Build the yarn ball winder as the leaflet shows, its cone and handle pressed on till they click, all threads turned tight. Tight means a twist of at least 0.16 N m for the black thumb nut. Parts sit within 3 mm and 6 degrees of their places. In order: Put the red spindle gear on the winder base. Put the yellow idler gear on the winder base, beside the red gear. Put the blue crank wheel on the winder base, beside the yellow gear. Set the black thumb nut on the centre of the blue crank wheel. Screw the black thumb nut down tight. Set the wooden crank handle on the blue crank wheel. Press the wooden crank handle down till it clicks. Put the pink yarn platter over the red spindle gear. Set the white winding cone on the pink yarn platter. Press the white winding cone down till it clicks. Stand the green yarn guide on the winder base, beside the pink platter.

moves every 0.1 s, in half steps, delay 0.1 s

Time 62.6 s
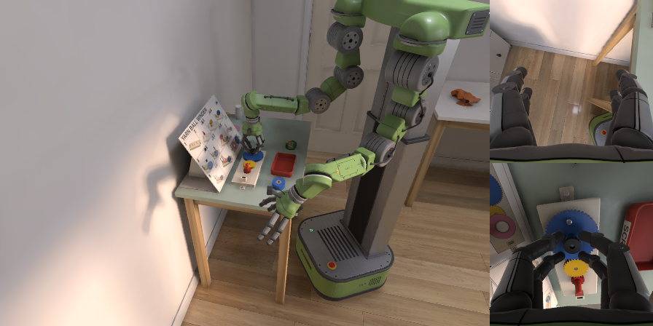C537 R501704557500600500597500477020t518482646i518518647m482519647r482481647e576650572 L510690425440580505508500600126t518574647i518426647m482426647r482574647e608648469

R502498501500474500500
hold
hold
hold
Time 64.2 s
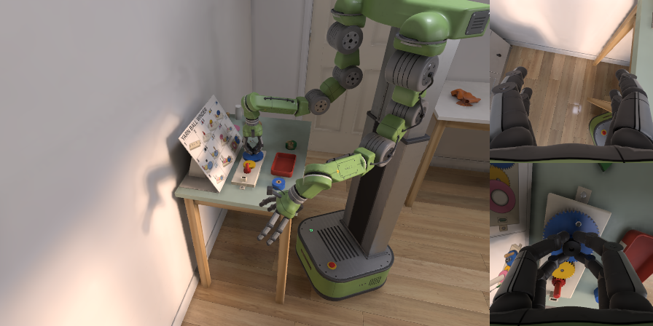C537 R501706556501600500600499505001t519491645i518508645m482510646r482490646e576651572 L510690425440580505508500600126t518574647i518426647m482426647r482574647e608648469

R500496500499584502500t500510495i500483491m500480490r500520490
R499496502500604500500t499504498i500490495m500490495r500511494
R501496503500610500500t499505498i500489495r500511495
R501496503502612501500t499506497i500488494m500488494r500513494
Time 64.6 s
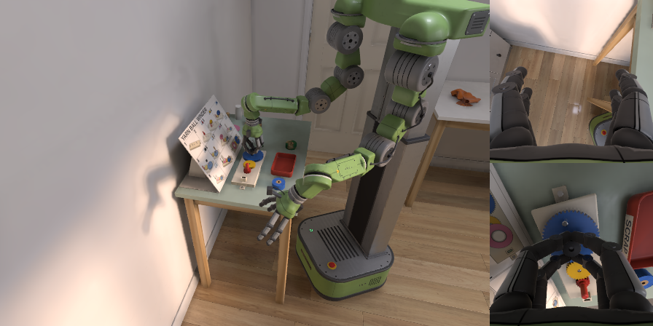C537 R501706556501600500585499447000t519494644i518506644m482506644r482493645e576650572 L510690425441580505508500600126t518574647i518426647m482426647r482574647e608648469

R499496502502610501500t500507496i500487493m500487493r500514493
R499496502500610500500t500507497m500487494
R501496503499610502500r500513493
R501496503499610502500
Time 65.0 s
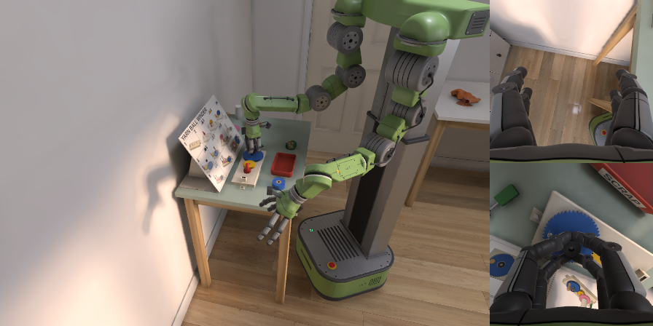C537 R501706556501600500521500402000t519494644i518506644m482507644r482493645e576647572 L510690425440580505508500600126t518574647i518426647m482426647r482574647e608648469

R499496502500610500500i500488494m500488494
R499496502500610500500t499506497i500489494r500512494
R501496503500610500500t499505498i500489495m500490495r500511495
R501496503500610500500i500490495r500510495
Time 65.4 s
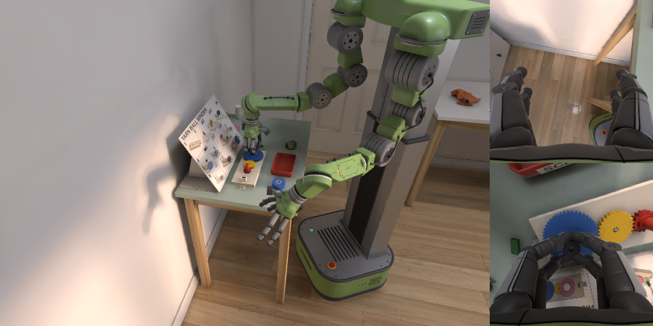C537 R501706556501600500453500412000t519494644i518506644m482507644r482493645e576644572 L510690425440580505508500600126t518574647i518426647m482426647r482574647e608648469

R499496502502610501500m500490496
R501496503502610501500t500504498i500491496m500491496r500509495
R501496503500610500500i500492496m500492496
R501498503500610500500r500508496
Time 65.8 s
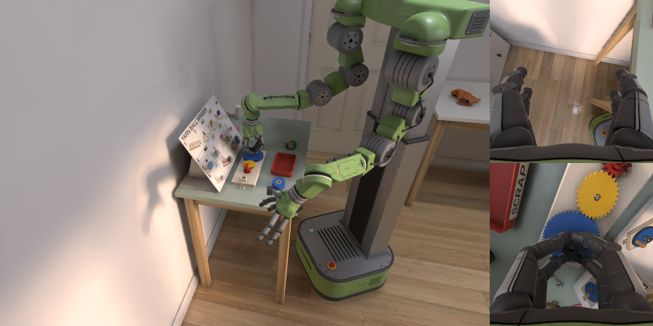C537 R501706556501600500404501473000t519494644i518506645m482507644r482493645e576641572 L510690425440580505508500600126t518574647i518426647m482426647r482574647e608648469

R501498503502610501500t499503498i500493496
R501496503502610501500t499504498i500492496r500509495
R501496503500610500500t499506497i500490495m500490495r500511494
R501496503500610500500t500508496i500487493m500487493r500515492
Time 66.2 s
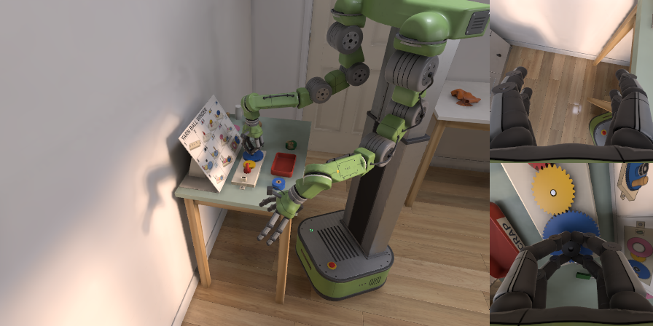C537 R501706556501600500419501559000t519493644i518506644m482506644r482492645e576637572 L510690425441580505508500600126t518574647i518426647m482426647r482574647e608648469

R501496503502610501500t500509496i500486493m500485493r500516492
R502496501502610501500i500485492
R502496501500610500500t499510495m500485492r500517491
R502496501500610500500t499509496m500486493r500516492
